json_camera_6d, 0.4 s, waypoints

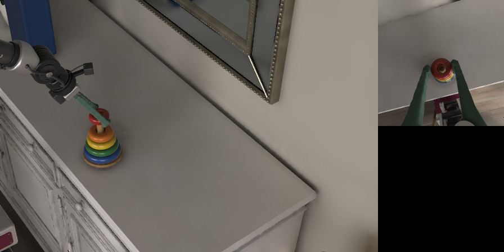R -248 -33 1734, 42 45 79, 54 57 -61, 56. Camera 1320, 3 -73 -68
{"arm": {"position": [-0.248, -0.033, 1.734], "rotation": [0.729, -0.685, 0.004, 0.543, 0.574, -0.613], "gripper": 0.056}}

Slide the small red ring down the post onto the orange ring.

{"arm": {"position": [-0.250, -0.012, 1.754], "rotation": [0.729, -0.685, 0.002, 0.542, 0.575, -0.612], "gripper": 0.053}}
